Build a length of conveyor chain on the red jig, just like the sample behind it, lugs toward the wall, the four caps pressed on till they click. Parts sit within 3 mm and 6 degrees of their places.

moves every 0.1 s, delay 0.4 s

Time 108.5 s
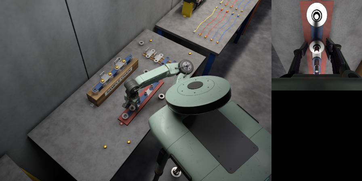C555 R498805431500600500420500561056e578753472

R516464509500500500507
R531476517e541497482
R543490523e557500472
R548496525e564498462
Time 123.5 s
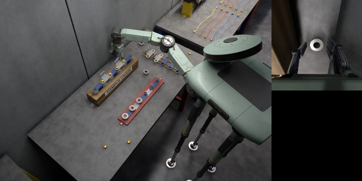C555 R469808547500600500420500560063e557754528

R500501500500500500460
R500501500500500500460
R500501500500500500460
R500500500500500500460
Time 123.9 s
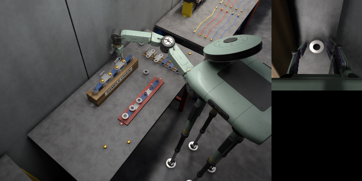C555 R469809547500600500420500560061e557755528

R500500500500500500490
R500500500500500500490
R500500500500500500490
hold
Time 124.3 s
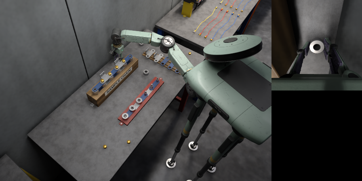C555 R469809547500600500420500560043e557755528

hold
R500490500
R500479500
R501461498
R502450496
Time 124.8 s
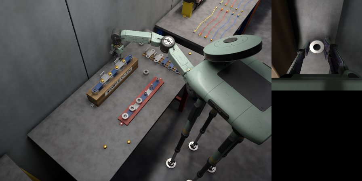C555 R469809547500600500420500560042e557755528

R504444493
R506445489
R510446483
R514451477
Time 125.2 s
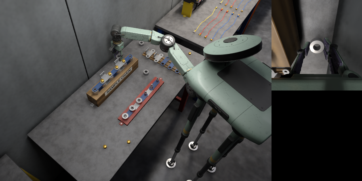C555 R469796546500600500420500560042e557748526

R520459469
R524469462
R527478456e529479503
R528486452e528483503
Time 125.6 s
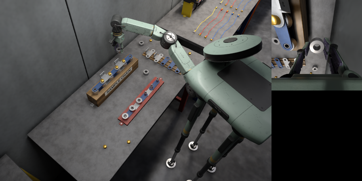C555 R473774539500600500420500560042e559738523

R528494452e523497508
R529500452e520503509
R530505451e520501508
R529510452e517500506
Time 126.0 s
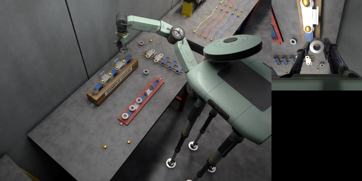C555 R484764522499600501420499560042e571729524

R528515453e509511509
R527519454e506515510
R527522454
R527523455
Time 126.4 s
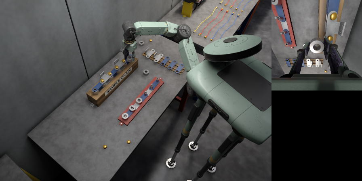C555 R496765502500600501420499560042e579729527

R527524455
R526525457e492515505
R525527458e487519506
R523529461e487513502
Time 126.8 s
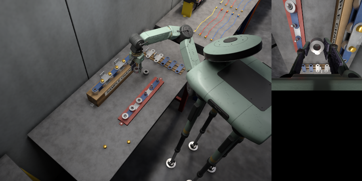C555 R507774483500600501420499560042e582732530

R517526472
R510521483
R504511494
R501504498
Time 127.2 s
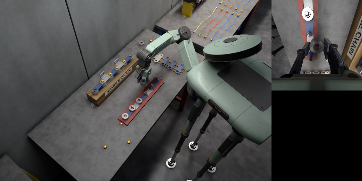C555 R518785466500600501420500560042e578737531

hold
hold
R499502500
R499505500
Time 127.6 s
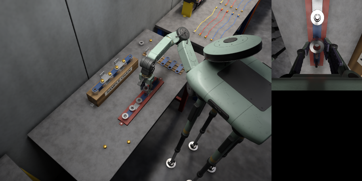C555 R520791461500600500420500560042e577738531

R500513499
R500520499
R500524500
R500524500
R500518500
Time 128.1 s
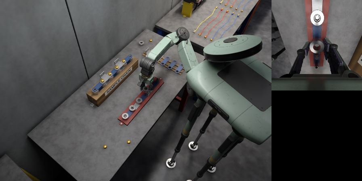C555 R520793461500600500420500560042e577739531

R500510500
R500504500
hold
hold
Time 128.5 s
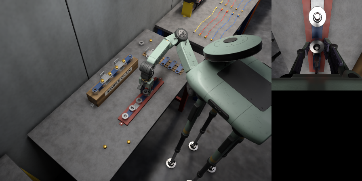C555 R520803461500600500420501560042e575743533

R500501500501500500513
hold
R500501500500500500500
hold
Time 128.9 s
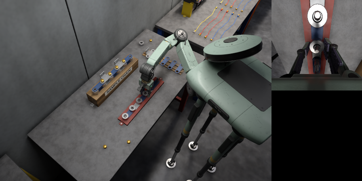C555 R520805461500600500420500560042e575743533

hold
hold
R500494500
R500485500
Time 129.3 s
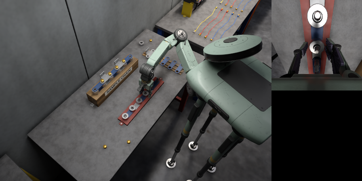C555 R520805461500600500420500560056e575743533

R500474504
R501464511
R501466525500500500507
R502481541
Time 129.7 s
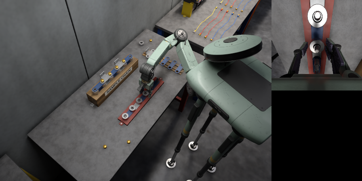C555 R520802461500600500420500560056e576742532

R502496553
R502504557
R502507558
R503508557
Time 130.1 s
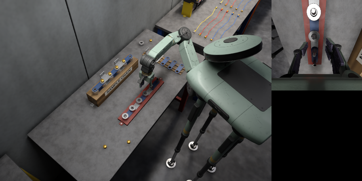C555 R521790471500600500420500560061e584741534

R502510556501501500500e530508503
R502513554e528501500
R502516545e522502500
R502518530
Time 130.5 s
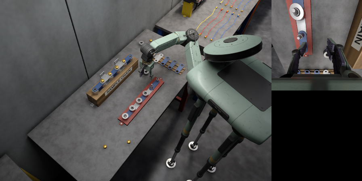C555 R522792495500600499420500560063e599749539

R501515515
R500507505
hold
R500500500
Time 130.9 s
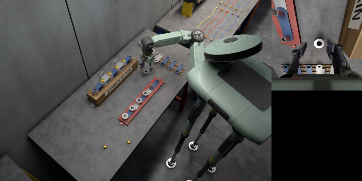C555 R522798513500600500420500560063e608751539

hold
R500503500
R499508500
R499514500
R500519500
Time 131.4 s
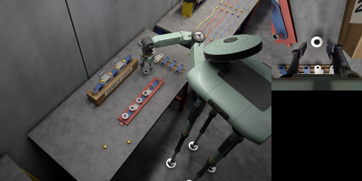C555 R522800514500600500420500560063e608752539

R500519500
R500514500
R500508500
R500503500
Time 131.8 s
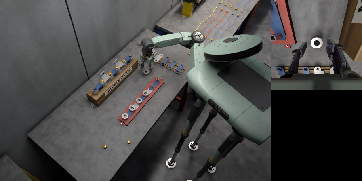C555 R522804514500600500420500560063e608755540

hold
R500500500500500500460
R500500500500500500460
R500501500500500500460
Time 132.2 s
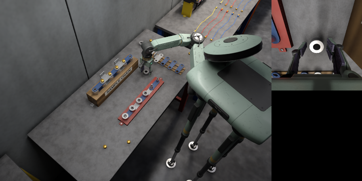C555 R522809514500600500420500560063e608756540

R500501500500500500460
R500500500500500500460
R500500500500500500460
R500500500500500500490
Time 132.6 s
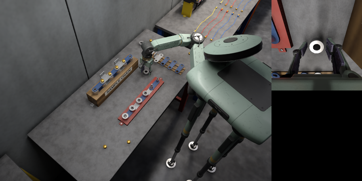C555 R522810514500600500420500560052e608756540

R500500500500500500490
R500500500500500500490
hold
hold
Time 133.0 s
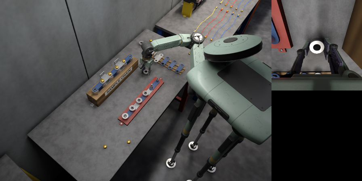C555 R522810514500600500420500560043e608757540

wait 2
R500492500
R501483497
R503474486
R506470474
R509472464
R510476458
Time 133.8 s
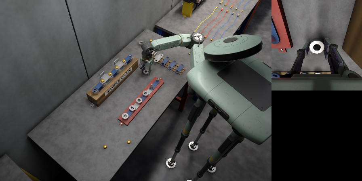C555 R522808514500600500420500560042e608755540

R510480455
R510482454
R511486454
R510491457
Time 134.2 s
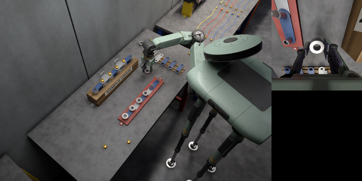C555 R525797502500600501420499560042e607747538

R507499468
R504505480
R502506492
hold
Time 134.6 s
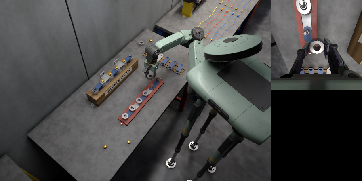C555 R530790483500600501420499560042e601740535

hold
hold
R500501500
R499504499
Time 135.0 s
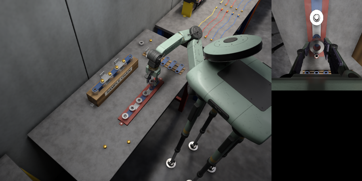C555 R531792476500600500420500560042e599739535

R499512499
R500520499
R501524500
R500524500
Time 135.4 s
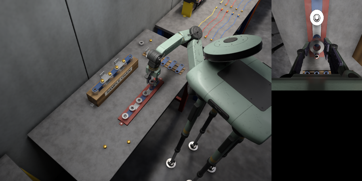C555 R531792476500600500420500560042e599739535

R500518500
R500511500
hold
hold
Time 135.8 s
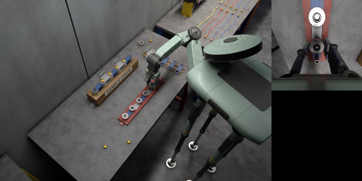C555 R531802476500600500420500560042e598743536

hold
R500501500500500500513
hold
hold
hold
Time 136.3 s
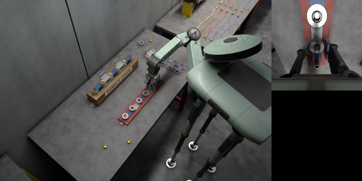C555 R531805476500600500420500560042e598744537

hold
hold
R500495500
R500486500
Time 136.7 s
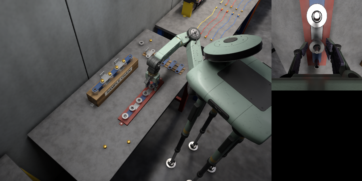C555 R531805476500600500420500560056e598744537

R500474503
R500463509
R499464522500500500507
R498477538
R498491550500500499500
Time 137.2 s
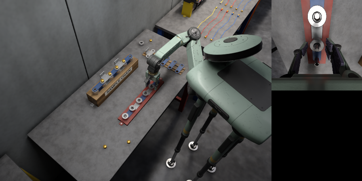C555 R531799476500600500420500560056e599742536

R498498556
R498502556
R498504556
R498504556e517504499
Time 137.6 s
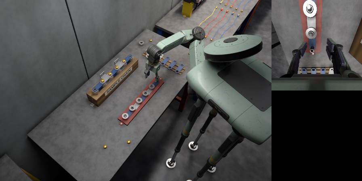C555 R531789490500600500420500560063e607743536

R498503555e515495496
R498503556e510497497
R496503555e503505501
R495504555e498506502
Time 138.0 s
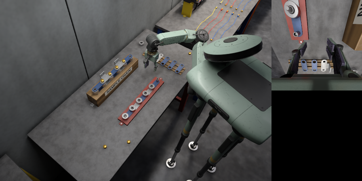C555 R530790513500600499420501560063e614748537

R493504556
R492503554
R490503555
R488504555
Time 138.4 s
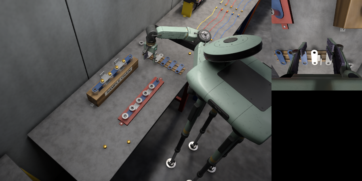C555 R528791536500600499420501560063e616749537

R486504553
R485504553
R483504552
R482506552
